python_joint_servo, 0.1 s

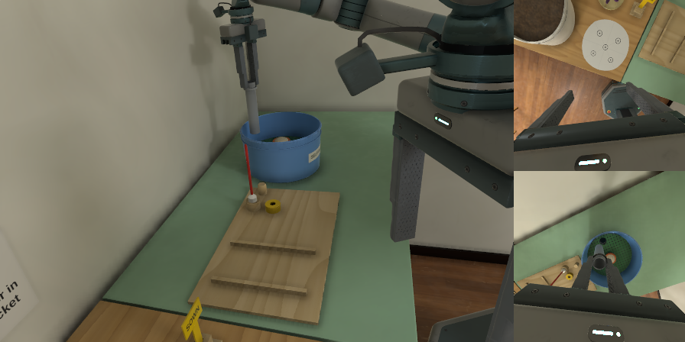R joints 120 65 -103 71 -83 107 -115, 581 -618 286, 0 0 -100, -87 -50 0, 31. L joints 120 43 -98 103 -66 98 -120, 558 239 316, 0 0 -100, 0 -100 0, 128. Torso joints 595. Base. Camera 749 455 574, -13 -87 -47, -97 20 -10
right.servo_j([2.087, 1.140, -1.804, 1.239, -1.443, 1.865, -2.000])
right.gripper.move(0.031)
left.servo_j([2.102, 0.758, -1.708, 1.792, -1.146, 1.711, -2.103])
left.gripper.move(0.128)
torso.move(0.595)
base.move(0.000, 0.000, 0.000)

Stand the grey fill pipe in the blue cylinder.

right.servo_j([2.045, 1.173, -1.812, 1.221, -1.471, 1.816, -2.054])
right.gripper.move(0.021)
